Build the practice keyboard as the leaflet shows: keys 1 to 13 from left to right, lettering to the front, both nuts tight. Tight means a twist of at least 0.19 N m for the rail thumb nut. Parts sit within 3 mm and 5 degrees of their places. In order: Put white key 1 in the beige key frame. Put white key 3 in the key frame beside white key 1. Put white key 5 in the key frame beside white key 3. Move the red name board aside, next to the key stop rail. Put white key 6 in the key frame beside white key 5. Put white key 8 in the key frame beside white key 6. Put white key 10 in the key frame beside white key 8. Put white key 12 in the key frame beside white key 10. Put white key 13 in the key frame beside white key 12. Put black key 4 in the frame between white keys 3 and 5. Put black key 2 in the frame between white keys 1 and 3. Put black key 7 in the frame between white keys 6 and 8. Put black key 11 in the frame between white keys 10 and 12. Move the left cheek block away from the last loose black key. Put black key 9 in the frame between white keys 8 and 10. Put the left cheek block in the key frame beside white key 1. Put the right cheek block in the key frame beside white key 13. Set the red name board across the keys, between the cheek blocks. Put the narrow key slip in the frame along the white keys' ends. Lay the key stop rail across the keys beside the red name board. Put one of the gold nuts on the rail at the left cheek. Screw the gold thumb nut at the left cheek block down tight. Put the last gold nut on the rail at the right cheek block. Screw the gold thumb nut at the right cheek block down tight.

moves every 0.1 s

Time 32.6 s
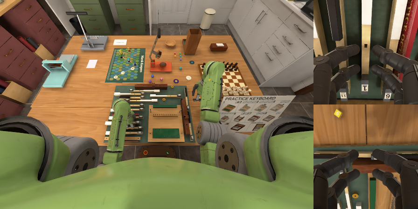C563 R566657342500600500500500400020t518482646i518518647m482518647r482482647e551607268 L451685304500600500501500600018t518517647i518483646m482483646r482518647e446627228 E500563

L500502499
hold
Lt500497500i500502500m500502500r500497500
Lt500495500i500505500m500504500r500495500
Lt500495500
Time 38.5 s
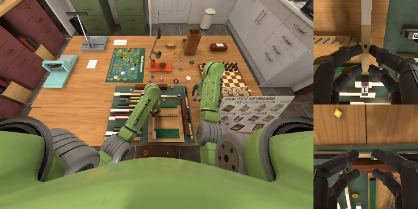C563 R566657342500600500500500400020t518482646i518518647m482518647r482482647e551608267 L491673323500600503400500501007t518511646i518488646m482488646r482511646e453619254 E500563

Lt500501500i500500501m500500501r500500501
Li500499500m500499500r500501500
Lt500501500i500498500m500498500r500501500
Lt500501499i500498499m500498499r500501499
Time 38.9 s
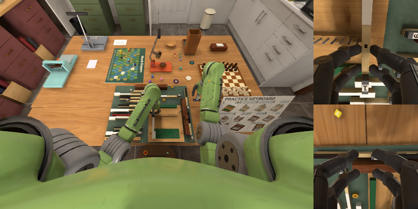C563 R566657342500600500500500400020t518482646i518518647m482518647r482482647e551608267 L491673323500600503400500501011t518513647i518486647m482486647r482513647e453619254 E500563

Lt500502499i500497499m500498499r500502499
Li500497500
Lt500502500i500497500m500499500
hold
Li500497500
Li500497501
Li500497501
hold
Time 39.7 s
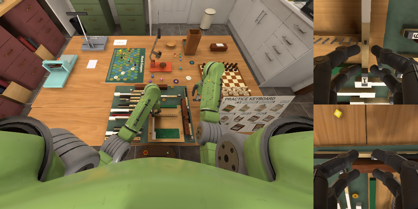C563 R566657342500600500500500400020t518482646i518518647m482518647r482482647e551608267 L491673323500600503400500501016t518515646i518484646m482484646r482515646e453619254 E500563

L500494499
L500484499i500500501
L496474496t500501500i500501500r500501500
L489468490i500502500
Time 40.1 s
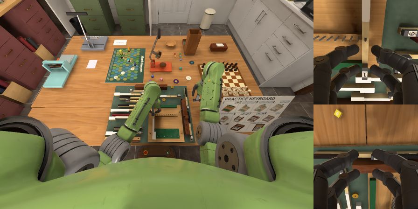C563 R566657342500600500500500400020t518482646i518518647m482518647r482482647e551608267 L491669323500600503400500501017t518515646i518482647m482484646r482515646e453617254 E500563

L483474485500509500500r500501501
L481486483499524500500m500499501
L475496478499535501500
L468500473499539501500
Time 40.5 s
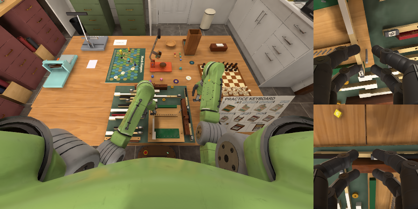C563 R566657342500600500500500400020t518482646i518518647m482518647r482482647e551608268 L484660317501600503403500523017t518516646i518483647m482484647r482516647e449615246 E500563

L464501468499539502500
L463501467498539502500
L463501467498539502500
L462501467498539501500
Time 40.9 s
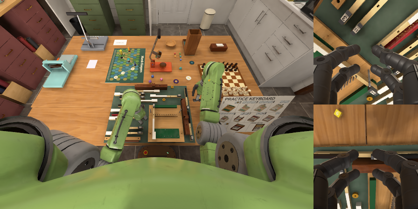C563 R566657342500600500500500400020t518482646i518518647m482518647r482482647e551608268 L470661304501600502430499572017t518516646i518484646m482483647r482516647e443618231 E500563

L463501467499539501500
L464501468499539502500
L469504471499534502500
L475510477499527501500
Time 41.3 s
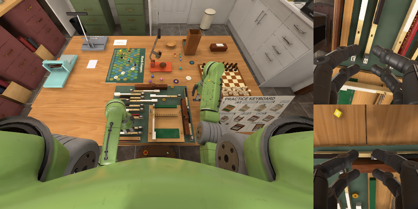C563 R566657342500600500500500400020t518482646i518518647m482518647r482482647e551608268 L453661290501600501484499599017t518516646i518484646m482483647r482516647e444620216 E500563

L483519485499518501500
L491528492
L496528497
L498523499
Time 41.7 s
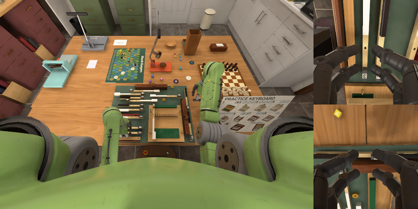C563 R566657342500600500500500400020t518482646i518518647m482518647r482482647e551608268 L449671286500600500500500600017t518516646i518484646m482483647r482516647e447624211 E500563

L500514499
Le498511502
Re500499500 L500500499e499509502
hold
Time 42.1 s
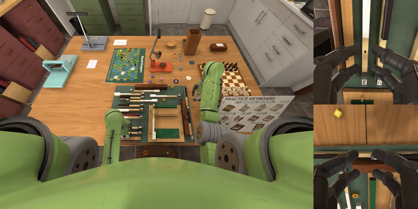C563 R566657342500600500500500400020t518482646i518518647m482518647r482482647e551607268 L449675286500600500500500600017t518516646i518484646m482483647r482516647e446627210 E500563

hold
L500501499
L500509499
L500517499
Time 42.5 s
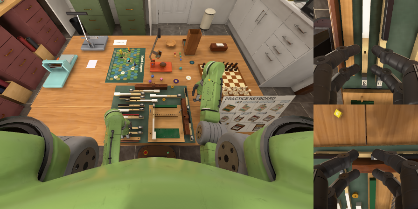C563 R566657342500600500500500400020t518482646i518518647m482518647r482482647e551607268 L449676286500600500500500600017t518516646i518484646m482483647r482516647e446628210 E500563

L500519499
L500517499
L500515499
L500513499
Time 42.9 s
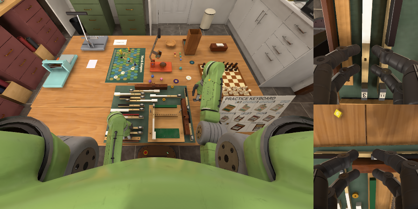C563 R566657342500600500500500400020t518482646i518518647m482518647r482482647e551607268 L449683286500600500500500600017t518516646i518484646m482483647r482516647e446629209 E500563

L500508499500501500500
hold
hold
Lt500498500i500503500m500504499r500497500
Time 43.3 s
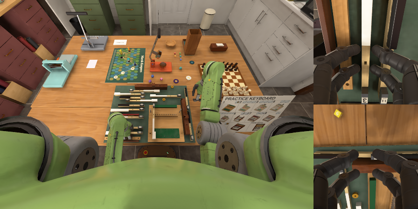C563 R566657342500600500500500400020t518482646i518518647m482518647r482482647e551607268 L449685286500600500500500600017t518516646i518484646m482483647r482515647e446630209 E500563

Lt500496500i500505500m500506499r500495500
Lm500506500
Lt500496501i500505500m500505500r500495500
Lt500501500i500501499m500501499r500498499
Lt500495498i500510496m500510496r500489496
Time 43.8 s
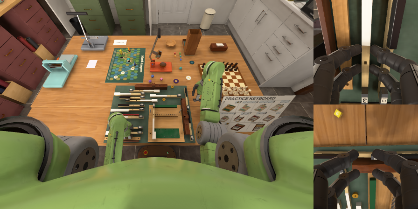C563 R566657342500600500500500400020t518482646i518518647m482518647r482482647e551607268 L449685286500600500500500600010t518513647i518487647m482487647r482513647e446630209 E500563

Lt500488494i500519491m500519491r500480491
Lt500483492i500525488m500525488r500474487
Li500523488
hold
Lm500523488
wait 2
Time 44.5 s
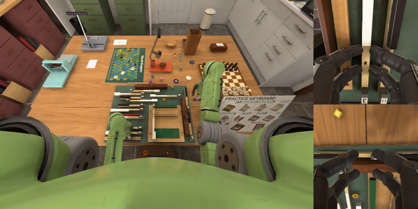C563 R566657342500600500500500400020t518482646i518518647m482518647r482482647e551607268 L449685286500600500500500600007t518512646i518489646m482489646r482511647e446630209 E500563

L500489499
L500477499
L501465500
L505459503500498500500
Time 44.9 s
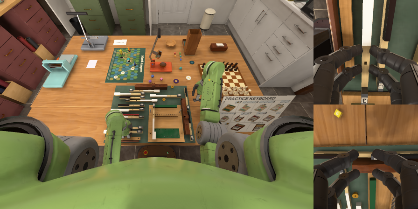C563 R566657342500600500500500400020t518482646i518518647m482518647r482482647e551607268 L449675286500600500500500600007t518512646i518489646m482488646r482511647e446628210 E500563

L512464507500491500500
L519474512500482500500
L527483516500473500500
L533487520500468500500
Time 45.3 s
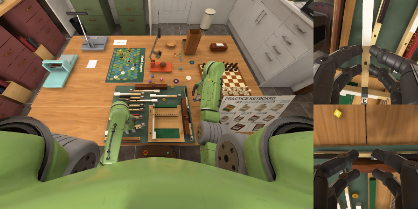C563 R566657342500600500500500400020t518482646i518518647m482518647r482482647e551607268 L458665291499600500471500596007t518512646i518489646m482488646r482511647e442623218 E500563

L536488522500465499500
L537487523500464499500
L538487523500465499500
L538487523501465499500e511489535
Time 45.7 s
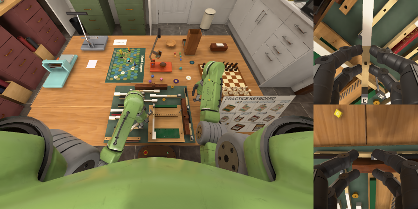C563 R566657342500600500500500400020t518482646i518518647m482518647r482482647e551607268 L474660301499600499428500570007t518512646i518489646m482488646r482511647e443617232 E500563

L538487523501465499500e514491534
Re500504501 L538487523501464499500
L537488523501464499500e519491533
L535490522501466499500
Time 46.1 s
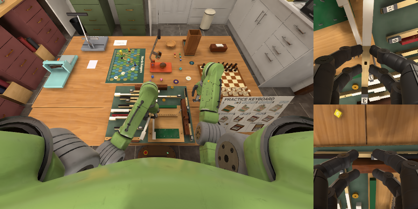C563 R566658342500600500500500400020t518482646i518518647m482518647r482482647e551609268 L488657310499600499405499532007t518512646i518489646m482488646r482511647e450614247 E500563

L530498518501471499500i500522490r500475487
L524508514501478499500
L513521508501488499500
L504529503
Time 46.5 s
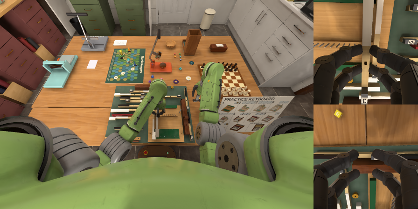C563 R566658342500600500500500400020t518482646i518518647m482518647r482482647e551609267 L498660316499600499400499500007t518512646i518489646m482488646r482511647e455613254 E500563

L499529500
L498522499
L499511500
hold
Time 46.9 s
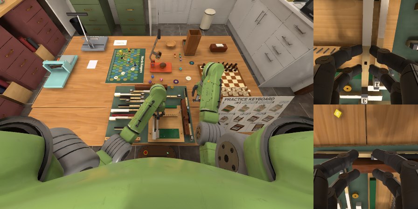C563 R566658342500600500500500400020t518482646i518518647m482518647r482482647e551609267 L498670316500600499400500500007t518512646i518489646m482488646r482511647e455618254 E500563

hold
L499500499
hold
L499501498
L500502498501499500500
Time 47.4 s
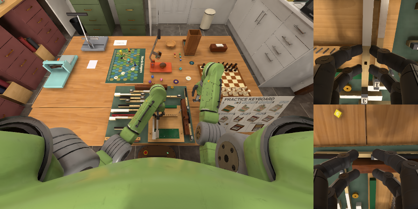C563 R566658342500600500500500400020t518482646i518518647m482518647r482482647e551609267 L498670316500600499400500500007t518512646i518489646m482488646r482511647e455618253 E500563

L500503498
L500503498
L500504498
L500505499
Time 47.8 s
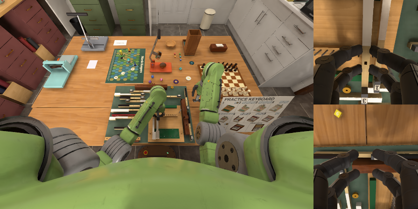C563 R566658342500600500500500400020t518482646i518518647m482518647r482482647e551609267 L498672316500600500400500499007t518512646i518489646m482488646r482511647e454619253 E500563

L499505499
L499505499
L499505499501500500500
L500504499
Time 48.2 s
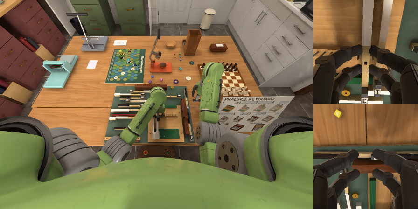C563 R566658342500600500500500400020t518482646i518518647m482518647r482482647e551609267 L498674316500600500400500499007t518512646i518489646m482488646r482511647e454620253 E500563

L500503499
L500503499501500499500
L499503499
hold
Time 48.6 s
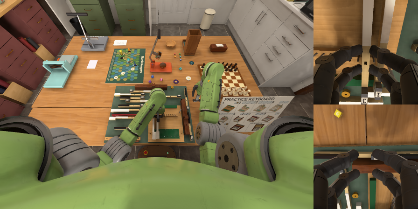C563 R566658342500600500500500400020t518482646i518518647m482518647r482482647e551609267 L498676316500600501400501499007t518512646i518489646m482488646r482511647e454621252 E500563

hold
Lt500485493i500520490m500522489r500476487
Lt500493497i500510496m500511495r500488495
Lt500501500i500500501m500500501r500500501
Li500499500m500499500r500501500
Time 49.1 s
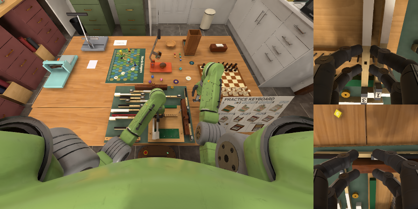C563 R566658342500600500500500400020t518482646i518518647m482518647r482482647e551609267 L498676316501600501400501499010t518513646i518488647m482487647r482512648e454621252 E500563

Lt500502500i500499500m500499500r500502500
Lt500502500i500498499m500499499r500502499
Lm500498499
Li500497500r500503500
